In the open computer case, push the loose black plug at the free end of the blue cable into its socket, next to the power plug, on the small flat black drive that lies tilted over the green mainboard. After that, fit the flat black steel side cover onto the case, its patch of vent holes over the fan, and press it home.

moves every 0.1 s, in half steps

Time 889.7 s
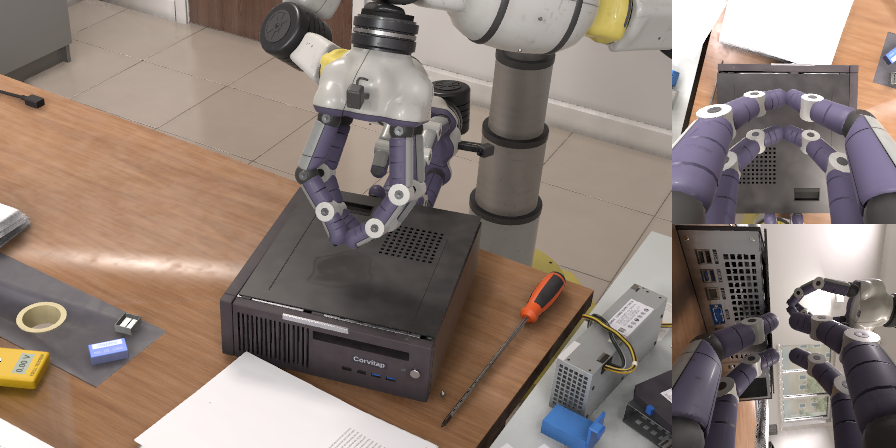C534 R526704587468491406504400509013t529481735i529520734m471520734r471480734e482719760 L508689532487591462405500532000t529513732i529492732m471488731r471510731e631636593

Rt501503498 Lm500496502
Lt500497499i500505498m500504499r500496499
Rt500503499 Lt500483493i500524488m500523489r500477489
Lt500473487i500538478m500537479r500463479
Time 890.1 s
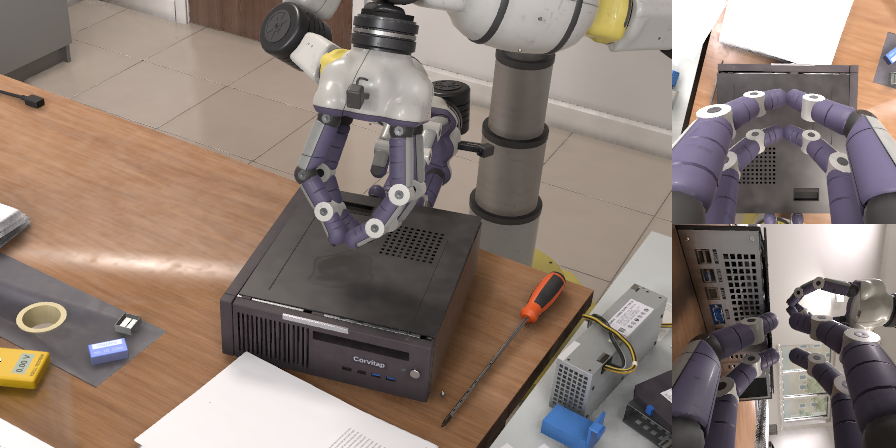C534 R526704587468491406504400509014t530480734i529520734m471520734r471480734e482719760 L508689532487591462405500532000t529513731i529493732m471489731r471509731e631636593

Lt500477488i500533481m500533481r500467481
Rt500503499 Lt500484492i500525487m500525488r500476487
Lt500490495i500517491m500516492r500484492
Lt500496498i500509496m500508497r500492497
Lt500502500i500501500m500500501r500501500
Lt500505501i500495502m500495502r500505502
